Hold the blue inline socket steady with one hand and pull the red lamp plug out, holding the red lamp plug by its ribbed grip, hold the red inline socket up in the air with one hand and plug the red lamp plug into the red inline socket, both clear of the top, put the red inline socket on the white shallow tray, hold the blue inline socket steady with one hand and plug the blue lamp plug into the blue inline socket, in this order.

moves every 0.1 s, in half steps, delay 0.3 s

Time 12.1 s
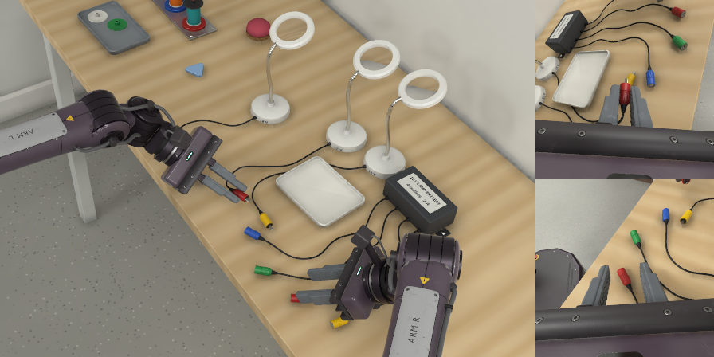C548 R526766434426559533541500591038e541713342 L499762480581553475448547429012e384715441

hold
hold
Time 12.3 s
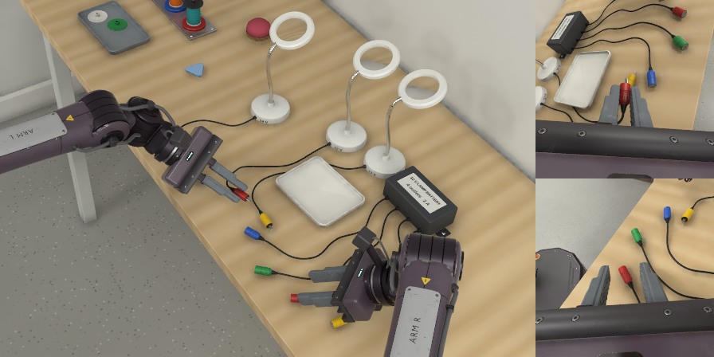C548 R526766434426559533541500591038e541713342 L499763480581553476448547429012e384715441

L497498500
hold
hold
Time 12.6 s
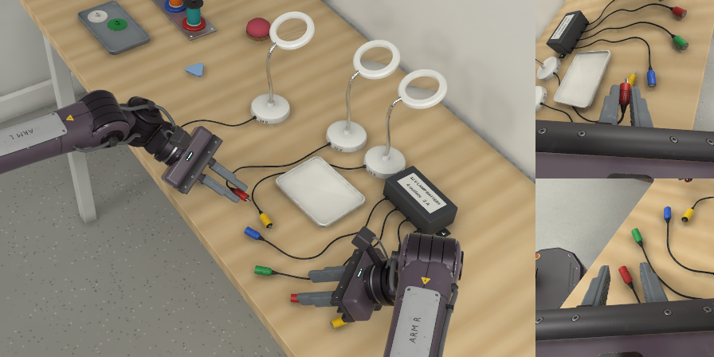C548 R526766434426559533541500591038e541713342 L499763480581553475448547429012e384715441

R491510501 L500496500507502493500
R486524505 L502494503515502487500
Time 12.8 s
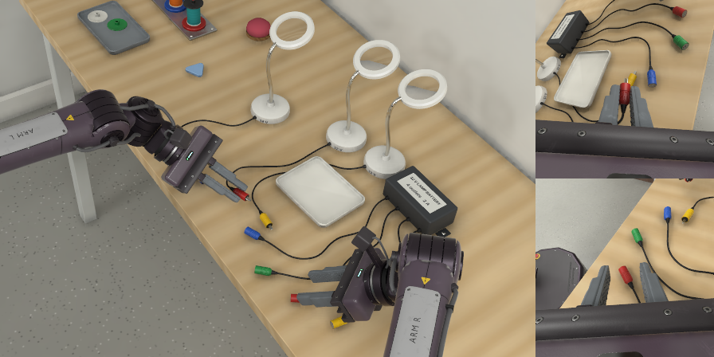C548 R526766434426559533541500591038e541713342 L499763480581553476448547429012e384715441

R485532506e499506508 L505494506520504480500
R485530506 L506492505525506477500
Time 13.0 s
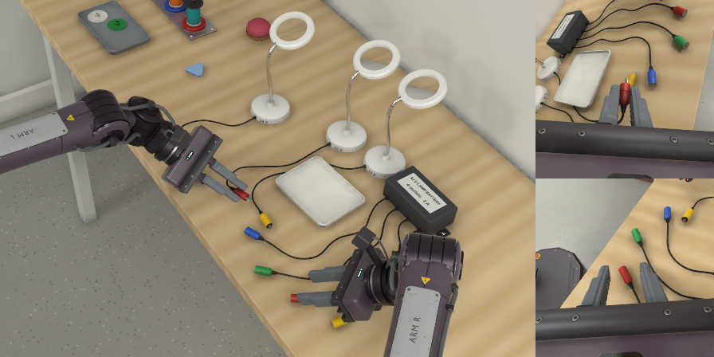C548 R526767435426559533541500591038e541713342 L499762480582552476448550430012e383715441

R488520504 L505492504522504479500
R493512500499500498500 L502494503517502485500
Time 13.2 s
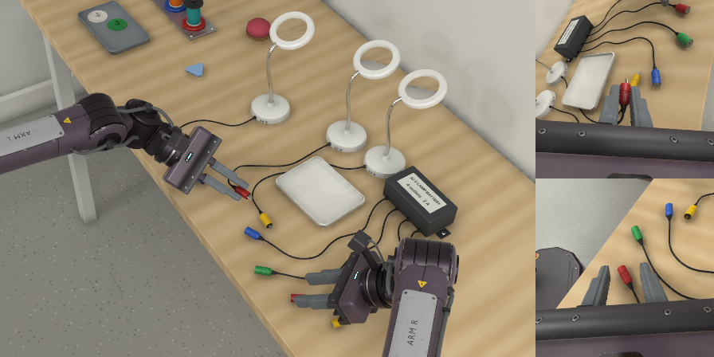C548 R524771435426559533541500591038e542714342 L500762481585548479451558435012e381716442

hold
R496500498
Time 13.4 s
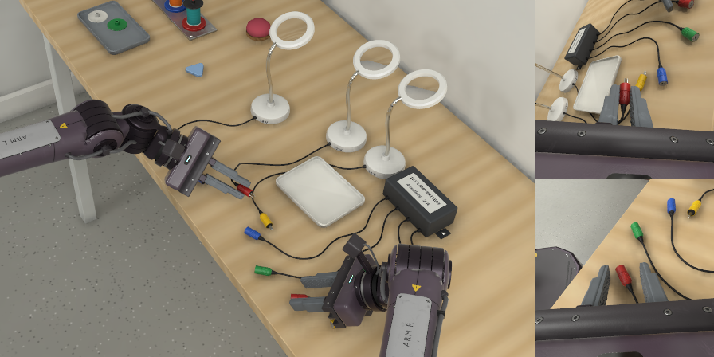C548 R523774436426559533541500591038e542715342 L501761482588543481455568442012e379718442

hold
R499498498500500500462
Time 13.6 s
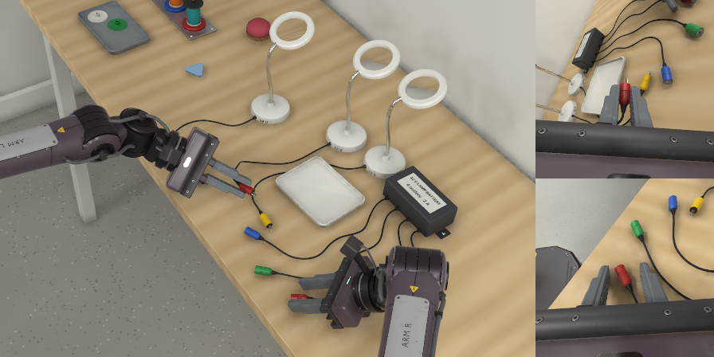C548 R523774436427560532540500591038e541715343 L501761482589541482456571445012e378719442

hold
hold
